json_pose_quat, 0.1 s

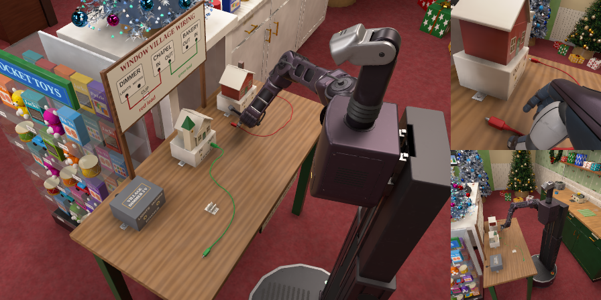R 412 -509 51, 45 -18 -87, -37 -93 0, 25, tips 13 13 104, 13 65 105, 5 36 62, -8 34 55, -18 33 50. Base. Camera 179 689 1189, 17 -66 -73, -97 -25 0
{"arm": {"position": [0.412, -0.509, 0.051], "rotation": [0.048, 0.951, -0.183, 0.246], "gripper": 0.025, "thumb": [0.013, 0.013, 0.104], "index": [0.013, 0.065, 0.105], "middle": [0.005, 0.036, 0.062], "ring": [-0.008, 0.034, 0.055], "little": [-0.018, 0.033, 0.050]}, "base": [0.000, 0.000, 0.000]}

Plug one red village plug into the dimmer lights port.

{"arm": {"position": [0.421, -0.514, 0.047], "rotation": [0.047, 0.951, -0.181, 0.246], "gripper": 0.018, "thumb": [0.013, 0.018, 0.104], "index": [0.013, 0.060, 0.105]}}
